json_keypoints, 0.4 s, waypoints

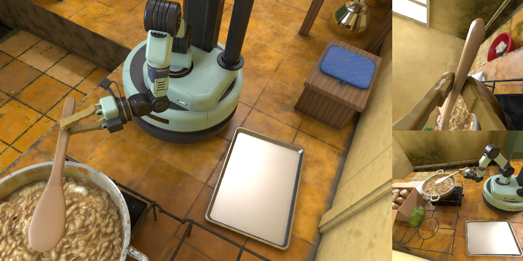R 441 -59 329, 80 -60 -6, -10 -3 -99, 11. Camera 659 366 924, -52 -23 -82, -50 86 8
{"arm": {"points": [345.4, 12.8, 336.2, 442.8, -58.4, 344.5, 439.9, -59.5, 314.1]}}

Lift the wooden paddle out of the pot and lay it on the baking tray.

{"arm": {"points": [342.1, 10.2, 342.7, 438.5, -61.1, 353.1, 438.5, -61.2, 333.1]}}
